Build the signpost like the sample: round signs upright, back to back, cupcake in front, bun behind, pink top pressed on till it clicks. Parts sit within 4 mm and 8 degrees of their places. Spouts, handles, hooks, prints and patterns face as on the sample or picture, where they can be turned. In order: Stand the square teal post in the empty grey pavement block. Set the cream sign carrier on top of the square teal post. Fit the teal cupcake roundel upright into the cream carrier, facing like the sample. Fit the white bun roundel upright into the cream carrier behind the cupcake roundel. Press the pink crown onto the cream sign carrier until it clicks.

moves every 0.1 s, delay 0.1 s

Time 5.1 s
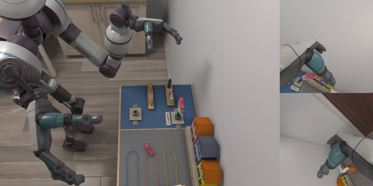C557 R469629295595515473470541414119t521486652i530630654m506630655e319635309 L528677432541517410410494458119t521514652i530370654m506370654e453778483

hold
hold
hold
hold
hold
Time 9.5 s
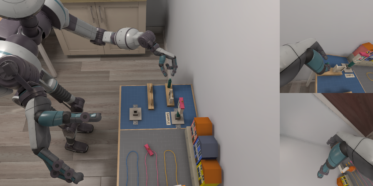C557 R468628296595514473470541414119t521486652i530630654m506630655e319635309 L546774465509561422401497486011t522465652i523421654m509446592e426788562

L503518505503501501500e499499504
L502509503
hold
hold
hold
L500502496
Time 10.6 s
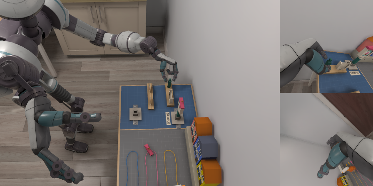C557 R468628296595514473470541414119t521486652i530630654m506630655e319635309 L548784462508564424401498488015t521467653i523417655m509446593e426789560

L500504495t500498500i500501500m500499500
hold
L500500500t500492498i501507498m500500498
Lt499500500i500500501m500500501
Lt500497501i500502501m500500501
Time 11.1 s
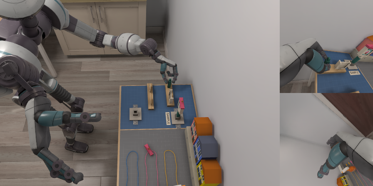C557 R468628296595514473470541414119t521486652i530630654m506630655e319635309 L548786460508564424401498487006t522460652i524422654m509445592e426790558

Lt500500501i500500501
Lt500497500i500505500
Lt500495500i500506500
Lt500495500i500505500
Lt501495498i501506498m500500499
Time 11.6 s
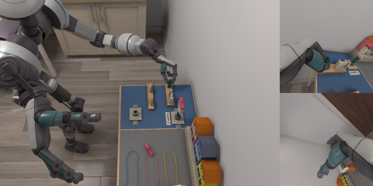C557 R468628296595514473470541414119t521486652i530630654m506630655e319635309 L548786460508564424401498487003t521459654i524424655m509445593e426790558

Lt502482493i503518493m500500496
Lt504470487i506530486
Lt504466485i506533485m500500496
Lm500500496
Lt504467486m500500496
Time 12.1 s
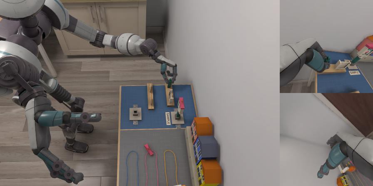C557 R468628296595514473470541414119t521486652i530630654m506630655e319635309 L548786460508564424401498487000t522457652i524426654m509445589e426790558

Lm500500496
Lm500500496
hold
L500499500m500500496
L500497500
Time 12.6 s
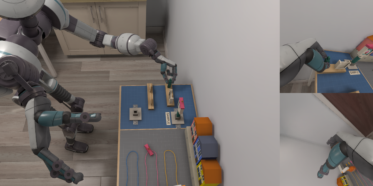C557 R468628296595514473470541414119t521486652i530630654m506630655e319635309 L548786460508564424401497487000t522456652i525426655m509445583e426790558

L501493500m500500497
L501489500
L500486500
L496481497
L492478492
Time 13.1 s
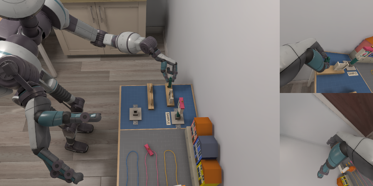C557 R468628296595514473470541414119t521486652i530630654m506630655e319635309 L548781460508564424401498487000t521456652i525426655m509445579e427789558

L485476486
L479478481
L472480475t507468486m500499499
L467482470
L463486467
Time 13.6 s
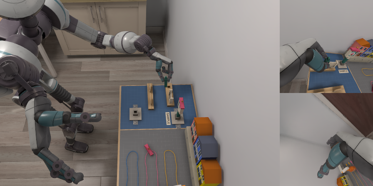C557 R468628296595514473470541414119t521486652i530630654m506630655e319635309 L537769451509564424401498487000t520456652i525426655m509444579e428790555

L461490466
L461494465e493510482
L461497464
L460501464
L460504464
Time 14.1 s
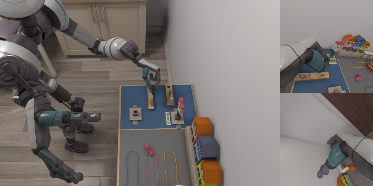C557 R468628296595514473470541414119t521486652i530630654m506630655e319634309 L517766433509564424401498487000t520456652i526426655m509444579e424796546

L461507465t508468486
L463510466
L468514470e483511482
L474516476500501500500
L482517483
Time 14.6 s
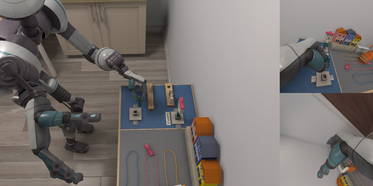C557 R468628296595514473470541414119t521486652i530630654m506630655e319635309 L499771417509564424401498487001t521456652i526426655m509444579e415804533

L487516488
L494513494
L497510497
L500505500
hold
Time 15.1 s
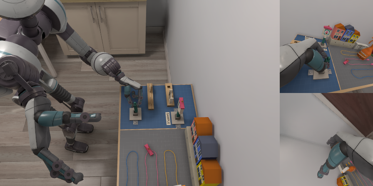C557 R468628296595514473470541414119t521486652i530630654m506630655e319635309 L494777412508564424401498488001t521456652i526426655m509444579e409806531

hold
Lt509468486
hold
hold
L500501500500497502500
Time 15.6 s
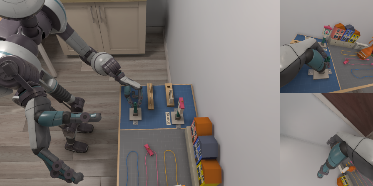C557 R468628296595514473470541414119t521486652i530630654m506630655e319635309 L494778413508564424401498488001t524456652i526426655m509444579e408806532

L499502500501494504500
L498503499501493504500
L498504499501494504500
L499505499
L500505500
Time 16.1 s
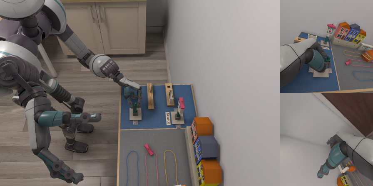C557 R468628296595514473470541414119t521486652i530630654m506630655e319635309 L493779412511565425403492479001t524456652i526426655m509444579e406808526

L500505500
hold
Lt504468486
hold
hold
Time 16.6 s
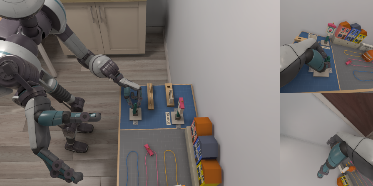C557 R468628296595514473470541414119t521486652i530630654m506630655e319635309 L493780412511565425403492479001t525456652i526426655m509444579e405808526

L501502500
L501501500
L501500500
L500499499
L500498500501500499500
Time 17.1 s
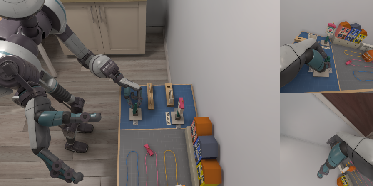C557 R468628296595514473470541414119t521486652i530630654m506630655e319635309 L494780413511565425403492479001t525456652i526426655m509444579e405808526

L500497500501502498500
L500497501501503496500
L500498501501504495500e505496513
L500499501501504495500
L500499500501504495500
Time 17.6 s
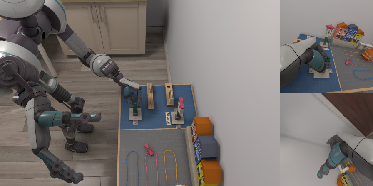C557 R468628296595514473470541414119t521486652i530630654m506630655e319635309 L494779413512566426402498483001t524456652i525426655m509444579e407808528

L500501500501504496500
L500500500501503497500
L500500500
hold
hold
L500501500499502499500
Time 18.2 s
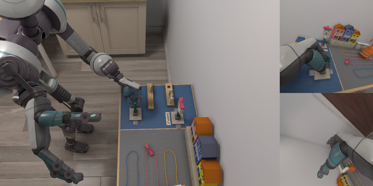C557 R468628296595514473470541414119t521486652i530630654m506630655e319635309 L494779413512567426401503487001t524456652i525426655m509444579e408806532

L500502500499503499500
L500504501
L500505500t503468486
L500505500
hold
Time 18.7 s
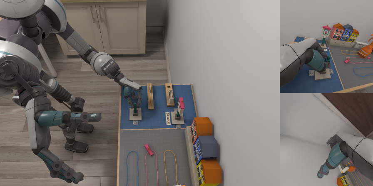C557 R468628296595514473470541414119t521486652i530630654m506630655e319635309 L494780413510566426401504490001t524456652i525426655m509444579e408806535

L500501500
hold
L500501500
L500504500
L500507500
L500509500
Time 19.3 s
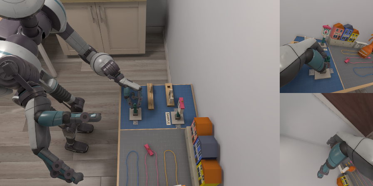C557 R468628296595514473470541414119t521486652i530630654m506630655e319635309 L493781413510566425401504490001t524456652i525426655m509444579e407806535

L500510500
L500510500
L501510499
L501510499
L500510500
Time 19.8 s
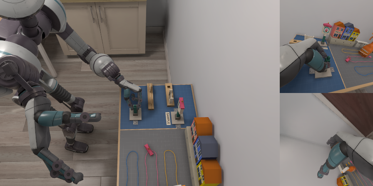C557 R468628296595514473470541414119t521486652i530630654m506630655e319635309 L493785413510566425401504490001t524456652i525426655m509444579e405807536

L500508500
hold
hold
hold
L500504499t501484495i502518494
L500501499t500499500i500501500
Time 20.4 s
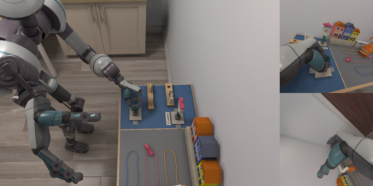C557 R468628296595514473470541414119t521486652i530630654m506630655e319635309 L493785413511565425401505490001t525456652i526426655m509444579e404807536

L500500499t500501500i500499500e505498502
Le504498503
Lt500500499i500500499
Lt500501500i500500499
Lt500505500i499496500m500500501
Lt498507500i498495500m500501506
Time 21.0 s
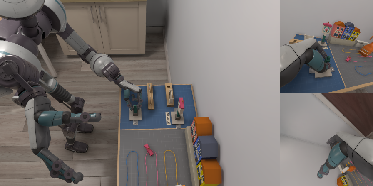C557 R468628296595514473470541414119t521486652i530630654m506630655e319635309 L493785413510566425401504490005t525459652i526423654m509444579e405807536

Li497495500m500500507
Lt497503500i498499500m500500507
Lt498500501m500500507
L500497502t499500501m500500503
L500494503m500500503
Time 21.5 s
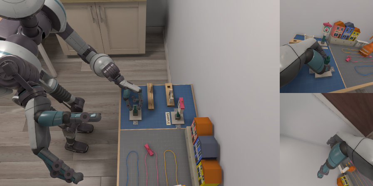C557 R468628296595514473470541414119t521486652i530630654m506630655e319635309 L493785413510566425401504490013t522465653i523419655m509445588e405806536

L500490505m500500503
L500487506
L503484511
L508483516m500501502
L515484522500499501500
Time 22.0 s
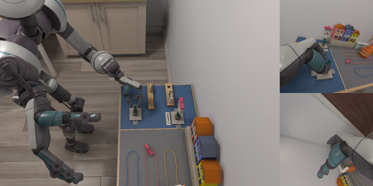C557 R468628296595514473470541414119t521486652i530630654m506630655e319635309 L494779417510566426401504490012t522465653i523419655m509445592e407806537

L522486525500498502500
L530490528500498502500
L537493530500498501500e521486519
L543496529501497501500e522486518
L546498528501497502500
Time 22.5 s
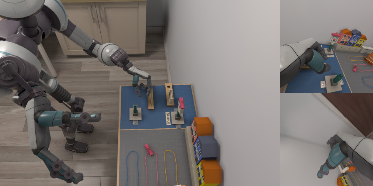C557 R468628296595514473470541414119t521486652i530630654m506630655e319635309 L509773430511566426401502487012t522465653i523419655m509446593e415801545

L547501524500497502500
L548504521500497502500
L548508516500497501500
L547510513500497501500e520490497
L541513508500497501500e517492495
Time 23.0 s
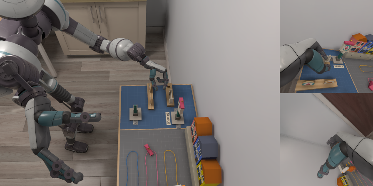C557 R468628296595514473470541414119t521486652i530630654m506630655e319635309 L533775441512567427402498482012t522465653i523419655m509446593e427794548

L534511505500497501500
L524510502
L517508500501498500500
hold
L503501500
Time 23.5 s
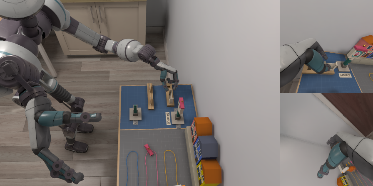C557 R468628296595514473470541414119t521486652i530630654m506630655e319635309 L548780442513567427402497479012t522465653i523419655m509446593e433791545

hold
hold
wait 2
L499503496499500500500
L499507492
L499510488
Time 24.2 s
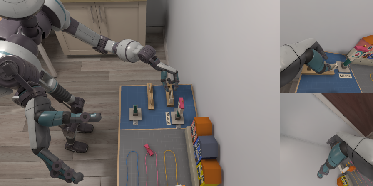C557 R468628296595514473470541414119t521486652i530630654m506630655e319635309 L548781442514567427402497479012t522465653i523419655m509446593e433791544

L500511487t500498500i500501500
L500510488t500499500
L500508491t500495499i501504499m500500499
L500504495499500499500t500499500i500501500m499500500
hold
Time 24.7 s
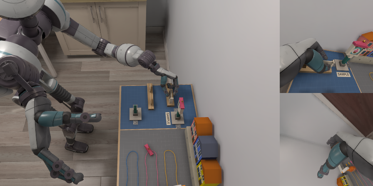C557 R468628296595514473470541414119t521486652i530630654m506630655e319635309 L548785436514567427402497479008t522462653i524421654m509446593e432793540

Lt500495499i500504499m500500499
Lt500491498i501509498m501501496
Lt501487496i502512496
Lt499503501i499496501m500499501
Lt499503502i499496502
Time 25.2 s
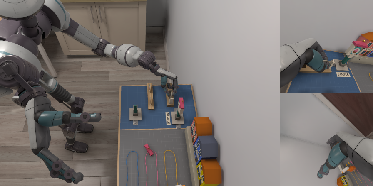C557 R468628296595514473470541414119t521486652i530630654m506630655e319635309 L548785436514566426402497479000t522453651i525431652m509447589e432794540

Lt499506502i499493502
Lt501495499i501505499m500500499
Lt500499500i500499500m500500501
Lt500496501i500501501
Li500500501
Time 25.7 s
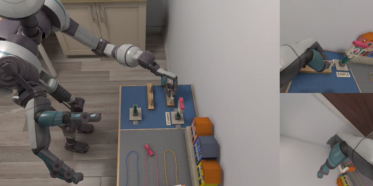C557 R468628296595514473470541414119t521486652i530630654m506630655e319635309 L548785436514566426402497479000t522456653i524426654m509446592e432794540

Lt500496500
Lt500494500i500504500
Li500504501
Lt500496500i500504500
Li501506500
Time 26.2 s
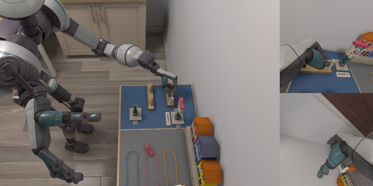C557 R468628296595514473470541414119t521486652i530630654m506630655e319635309 L548785436514566426402497479000t522450654i524428656m509445593e432794540

Lt500495498i501505498
Lt501489496i502510496m500500497
Lt501483494i502514494m500501496
Li503515494
Lm500500496
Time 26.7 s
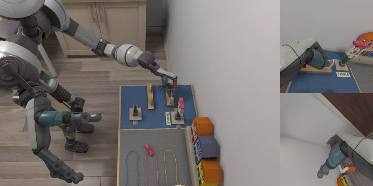C557 R468628296595514473470541414119t521486652i530630654m506630655e319635309 L548785436514566426402497479000t521448653i524431655m509446590e432794540

Lt502485495m500500496
Li502515495m500500496
Lm500500496
hold
Lm500500496
L500497500
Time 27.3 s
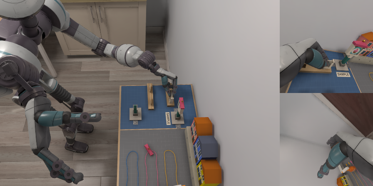C557 R468628296595514473470541414119t521486652i530630654m506630655e319635309 L548785436514566426402497479000t522448653i525430655m509446584e432794540

L500494500m500500497
L500489500
L499486500m500499498
L495482498
L489480495e505497500
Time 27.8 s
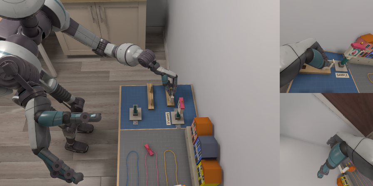C557 R468628296595514473470541414119t521486652i530630654m506630655e319635309 L548782436514566426402497479000t522448653i525430655m509445580e433793539

L480480491e502499499
L473480488
L465481484
L459480481
L455481480
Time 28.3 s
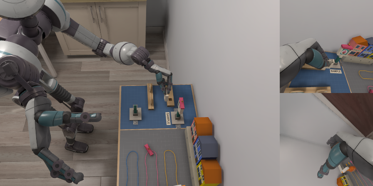C557 R468628296595514473470541414119t521486652i530630654m506630655e319635309 L536771431515566426402497478000t522448653i525430655m509445579e432794538

L454481479e493507488
L454481479e495506486
L455480479e497505484
L455480479e497505480
L457480480e499504479
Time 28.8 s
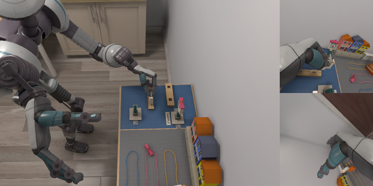C557 R468628296595514473470541414119t521486652i530630654m506630655e319635309 L513761421515566426402498478000t522448653i525430655m509445579e428798531

L462486482t503485494m500499500e498504481
L469492485e498503485
L477497489e500500493
L485501493e503498501
L492505496e501498505
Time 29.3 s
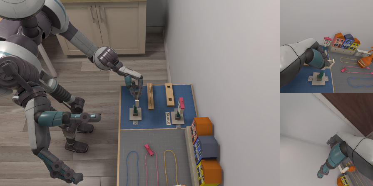C557 R468628296595514473470541414119t521486652i530630654m506630655e319635309 L495755413515566426402497478000t522448653i525430655m509444579e427800523

L497507499
L500505500
hold
hold
L500500500501500500500
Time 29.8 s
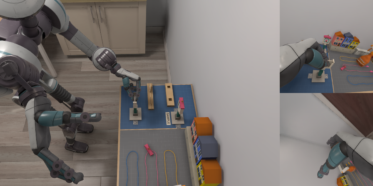C557 R468628296595514473470541414119t521486652i530630654m506630655e319635309 L493757412514566426402497479000t522448653i525431655m509444579e426800525

hold
hold
L500502500500499500500
L499503500
L499504500500499501500
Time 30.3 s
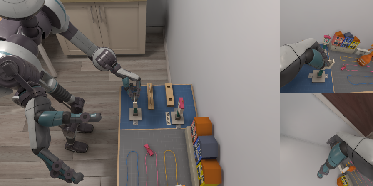C557 R468628296595514473470541414119t521486652i530630654m506630655e319635309 L493757412515567427402497478000t522448653i525431655m509444579e426800525

L499504500500498501500
L500505500
L500506500
L500504500
hold
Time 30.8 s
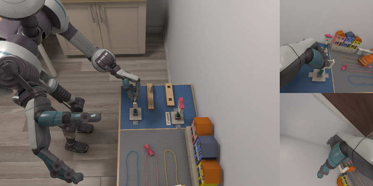C557 R468628296595514473470541414119t521486652i530630654m506630655e319635309 L493760412515567427403496476000t522448653i525431655m509444579e424801525

hold
hold
L500505500
L500508500
L500511500
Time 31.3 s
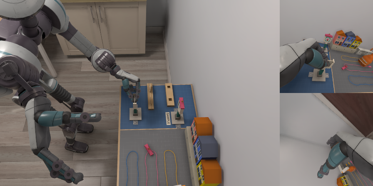C557 R468628296595514473470541414119t521486652i530630654m506630655e319635309 L493761412516567427403497476000t522448653i525431655m509444579e424801525

L501511500
L501512500
L501512500
hold
hold
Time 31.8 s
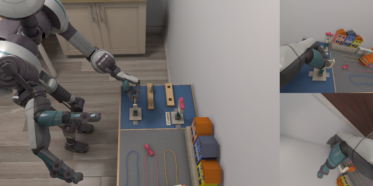C557 R468628296595514473470541414119t521486652i530630654m506630655e319635309 L493764413516566427403497476000t523448653i525431655m509444579e421803527

hold
hold
L501504499t501493498i501508498e503498503
L500501499t500499500i500501500e504497501
Lt500501500i500499500e503498500
L500501499
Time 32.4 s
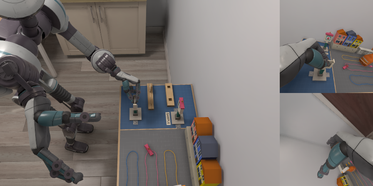C557 R468628296595514473470541414119t521486652i530630654m506630655e319635309 L493764413516567427403497476000t523449653i526430656m509444579e422802527

Lt500500499i500499499
Lt500501500i500499500
Lt500505500i499495500m500500501
Lt499512500i498491500m500501506
Lt499512500m500502509
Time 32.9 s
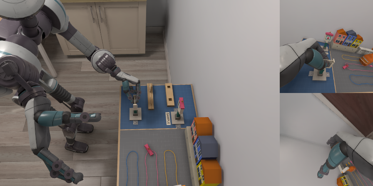C557 R468628296595514473470541414119t521486652i530630654m506630655e319635309 L493764413515567427403496476000t523452653i525426655m509444579e422802527

Lt499508500i499497500m500503507
Lt499503500m500501505
L500497501i500502500m500501504
L500494503m500500503
L499490505m500500503
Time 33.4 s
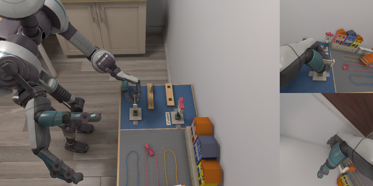C557 R468628296595514473470541414119t521486652i530630654m506630655e319635309 L493763413515567427403496476007t522462653i524422655m509447590e422802527

L499487507m500499502
L502483511
L505482517501500500500m500499501
L509484524
L513486530502501500500e511490522
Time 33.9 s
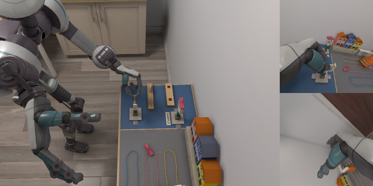C557 R468628296595514473470541414119t521486652i530630654m506630655e319635309 L494756419516567428403497476008t521462653i524422655m509446592e426800528

L518489536e510488530
L521493541502501500500e506488535
L523499544e500490537
L523504544502500500500e496490538
L521512541503500500500e489492537
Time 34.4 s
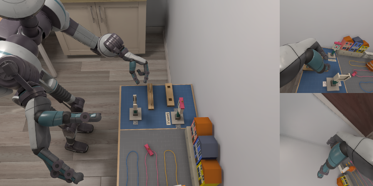C557 R468628296595514473470541414119t521486652i530630654m506630655e319635309 L504752439515569430403498477008t521462653i524422655m509446593e429795543

L520519537503500500500e484493535
L518528532502500500500
L515536527502501500500
L512542522502501500500
L510543517502500500500
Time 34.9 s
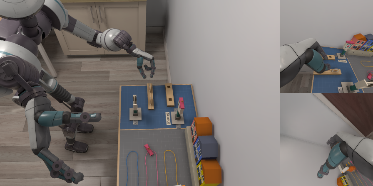C557 R468628296595514474470541414119t521486652i530630654m506630655e319635309 L513765456513573433402498479008t521462653i524422655m509446593e421792560

L507540513502500500500
L505534509
L504525506
L503518504501499500500e493500505
L501509503e498499504
